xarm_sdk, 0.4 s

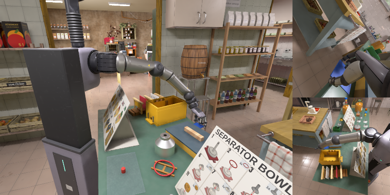R 372 -615 7, 0 -2 -100, -56 -83 1, 38, tips 13 5 104, 13 74 105, 5 37 59, -8 34 52. Base. Camera -572 -633 517, 87 36 -34, 38 -92 -1
arm.set_servo_cartesian([372.1, -614.9, 6.8, 179.2, -0.7, -33.9])
arm.set_gripper_position(402)
arm.move_thumb(12.9, 4.7, 104.3)
arm.move_index(12.7, 74.1, 105.2)
arm.move_middle(5.3, 36.7, 58.7)
arm.move_ring(-8.2, 33.9, 52.5)
base.move(0.0, 0.0, 0.0)

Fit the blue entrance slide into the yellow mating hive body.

arm.set_servo_cartesian([370.7, -613.8, 12.0, 179.2, -0.7, -33.9])
arm.set_gripper_position(244)
arm.move_thumb(13.3, 9.5, 104.4)
arm.move_index(12.8, 69.3, 105.2)
arm.move_middle(5.3, 36.7, 57.4)
arm.move_ring(-8.2, 34.4, 51.7)
base.move(-0.1, 0.0, 0.0)
